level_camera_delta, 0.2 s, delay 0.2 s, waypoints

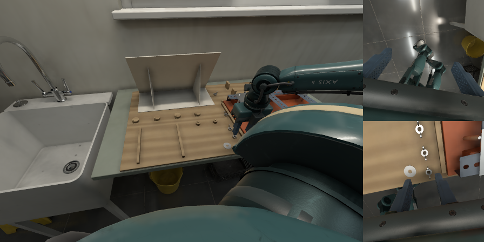R 225 384 361, 0 100 6, 99 -1 17, 41. L -441 192 -119, 0 100 1, 22 -1 98, 110. Base. Head -39 43. Camera 481, 0 68 73, 100 0 0

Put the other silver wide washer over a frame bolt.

R464550494493500499500 L500500501500502500500 B500500500 E497500
